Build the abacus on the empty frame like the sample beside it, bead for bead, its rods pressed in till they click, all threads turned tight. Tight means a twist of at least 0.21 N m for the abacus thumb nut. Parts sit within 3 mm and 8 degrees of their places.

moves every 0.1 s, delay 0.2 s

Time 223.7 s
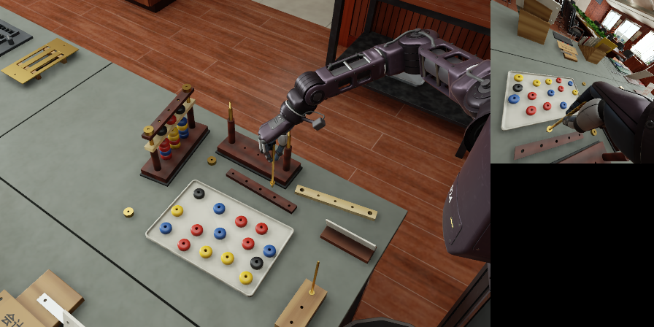C549 R517715443503599488402500478000t513531605i514546606m506537558r492534552l482534546e601657470

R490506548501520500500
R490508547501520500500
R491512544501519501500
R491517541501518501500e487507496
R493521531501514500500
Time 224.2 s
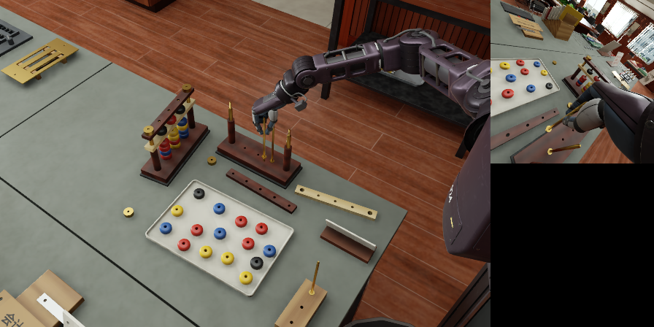C549 R512718469499599487401501514000t513531605i514546606m506537558r492534552l482534546e600658469

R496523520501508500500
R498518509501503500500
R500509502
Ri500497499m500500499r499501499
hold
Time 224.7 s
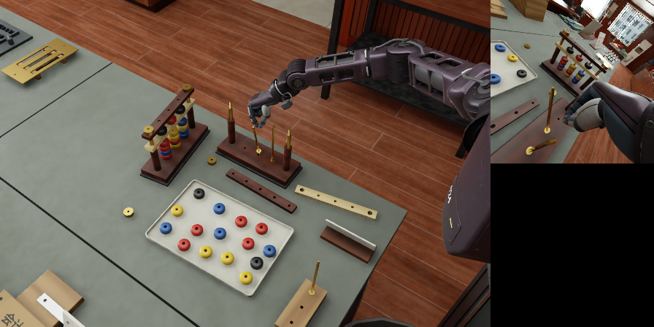C549 R509728484496599488406500534000t513534604i514544605m506537558r492534552l482534546e594663467

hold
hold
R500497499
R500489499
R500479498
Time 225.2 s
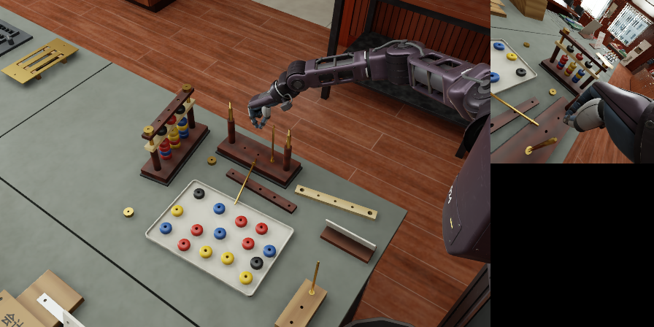C549 R509729484496599488406500534000t513534604i514543605m506537557r491535551l482534546e594663467

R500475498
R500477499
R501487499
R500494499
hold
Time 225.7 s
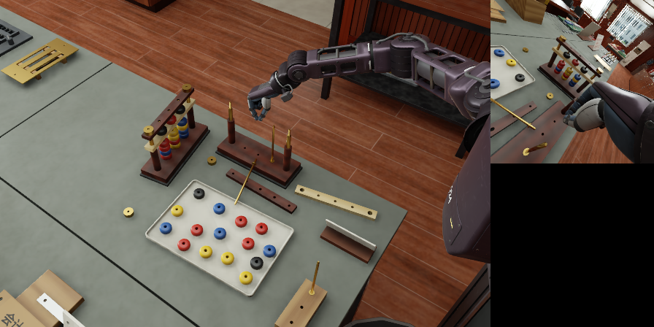C549 R509719484496599489406500534000t513534604i514543605m506537557r491535551l482534546e596659469

hold
hold
Rt500498500i500505501
Rt499485503i498519503m500500502r500500501l501500500
Rt499471503i497532502m500500504r500500502l501500501
Rt500462500i499532500m500500502r500499504l500500501
